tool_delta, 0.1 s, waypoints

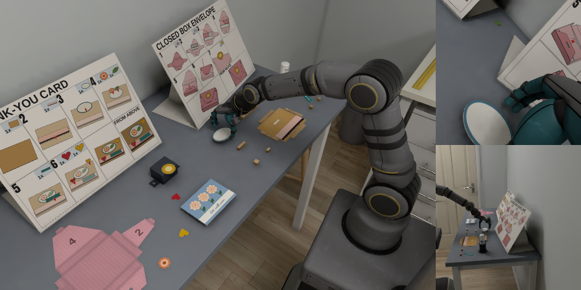R 17 730 844, 0 100 0, -74 0 68, 62, tips 13 2 104, 18 77 105, 3 77 105. Base. Camera 765, 0 69 73, 100 0 0

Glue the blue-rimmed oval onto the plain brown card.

R504502517500500500499t500500500i500500500m500500500 B500500500
